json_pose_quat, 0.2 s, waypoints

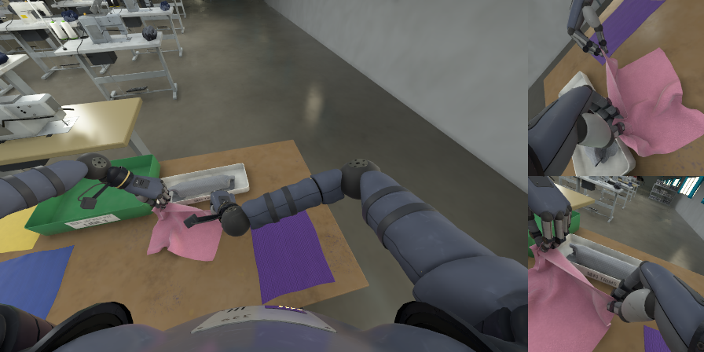R 412 179 119, 6 38 -92, 96 22 15, 0, tips 14 41 125, 19 51 126, 4 48 125, -12 47 122, -28 49 109. L 433 378 120, -1 10 -99, -8 99 10, 0, tips 17 -45 122, 20 -59 126, 4 -55 125, -13 -50 122, -28 -52 109. Base. Head 0 52. Camera 125 1 686, 61 0 -79, 0 -100 0
{"right": {"position": [0.412, 0.179, 0.119], "rotation": [0.096, -0.601, -0.774, -0.172], "gripper": 0.000, "thumb": [0.014, 0.041, 0.125], "index": [0.019, 0.051, 0.126], "middle": [0.004, 0.048, 0.125], "ring": [-0.012, 0.047, 0.122], "little": [-0.028, 0.049, 0.109]}, "left": {"position": [0.433, 0.378, 0.120], "rotation": [0.003, 0.039, -0.998, -0.051], "gripper": 0.000, "thumb": [0.017, -0.045, 0.122], "index": [0.020, -0.059, 0.126], "middle": [0.004, -0.055, 0.125], "ring": [-0.013, -0.050, 0.122], "little": [-0.028, -0.052, 0.109]}, "base": [0.000, 0.000, 0.000], "head": [-0.002, 0.909]}

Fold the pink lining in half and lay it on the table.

{"right": {"position": [0.395, 0.186, 0.111], "rotation": [0.079, -0.605, -0.772, -0.180], "thumb": [0.017, 0.063, 0.115], "index": [0.019, 0.037, 0.121], "middle": [0.005, 0.042, 0.122], "ring": [-0.012, 0.048, 0.122]}, "left": {"position": [0.418, 0.385, 0.112], "rotation": [0.002, 0.039, -0.997, -0.064], "thumb": [0.017, -0.057, 0.117], "index": [0.020, -0.046, 0.121], "middle": [0.004, -0.050, 0.123]}, "base": [0.000, 0.000, 0.001]}
